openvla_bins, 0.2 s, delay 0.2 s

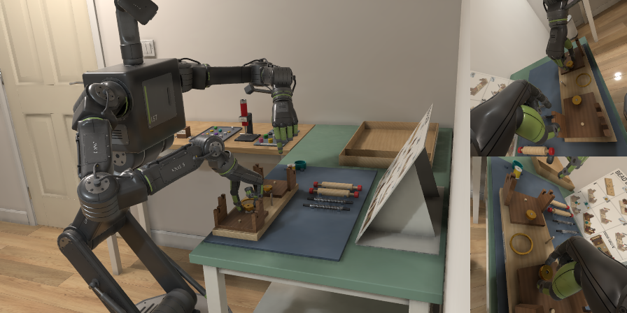R 37 135 1330, 9 94 32, 89 -22 39, 19, tips 15 23 125, 16 68 126, 7 45 69, -10 42 62, -21 41 56. L 138 -29 1464, 8 95 32, 6 -32 94, 19, tips 15 -23 124, 15 -71 126, 6 -43 74, -10 -40 66, -22 -39 60. Base. Camera 608, -9 -95 -31

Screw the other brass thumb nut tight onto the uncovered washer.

128 128 128 128 128 128 11 129 132 127 128 124 127 128 128 128 128 128 128 128 128 128 128 128 128 128 128 128 49 128 128 128 128 128 128 128 128 128 128 128 128 128 128 128 128 128 128
